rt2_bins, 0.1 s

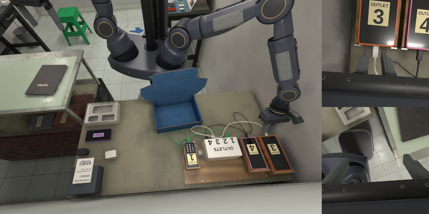R 281 -297 442, 0 0 -100, 0 -100 0, 110. L 343 686 64, 39 13 -91, 32 -95 0, 22. Base. Camera 700 273 742, -47 -15 -87, -25 97 -4

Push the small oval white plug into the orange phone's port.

0 128 128 128 128 128 128 0 124 126 140 128 128 128 204 128 128 128
